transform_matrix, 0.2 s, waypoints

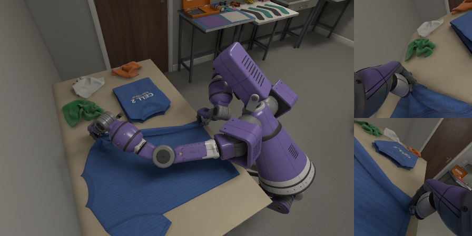R 346 85 841, 7 -3 -100, 94 -35 8, 0, tips 14 45 121, 19 59 125, 5 58 124, -12 54 122. L 677 512 852, 2 1 -100, -98 -17 -2, 0, tips 10 -57 117, 24 -52 124, 5 -64 130, -12 -50 122. Base. Camera -39 762 1697, 44 -53 -73, -76 -65 2
right matrix: 0.346 0.935 0.071 0.346 0.938 -0.345 -0.026 0.085 0.001 0.075 -0.997 0.841; gripper: 0.000; thumb: 0.014 0.045 0.121; index: 0.019 0.059 0.125; middle: 0.005 0.058 0.124; ring: -0.012 0.054 0.122
left matrix: 0.175 -0.984 0.018 0.677 -0.985 -0.175 0.006 0.512 -0.002 -0.019 -1.000 0.852; gripper: 0.000; thumb: 0.010 -0.057 0.117; index: 0.024 -0.052 0.124; middle: 0.005 -0.064 0.130; ring: -0.012 -0.050 0.122
base: 0.000 0.000 0.000

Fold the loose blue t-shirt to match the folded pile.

right matrix: 0.345 0.936 0.073 0.343 0.939 -0.344 -0.025 0.085 0.002 0.077 -0.997 0.832; thumb: 0.020 0.072 0.106; index: 0.020 0.038 0.116; middle: 0.005 0.049 0.120; ring: -0.012 0.055 0.122
left matrix: 0.181 -0.983 0.024 0.681 -0.984 -0.181 0.008 0.516 -0.004 -0.025 -1.000 0.844; thumb: 0.019 -0.076 0.105; index: 0.019 -0.034 0.115; middle: 0.005 -0.042 0.119; ring: -0.012 -0.049 0.122
base: -0.001 0.000 0.000
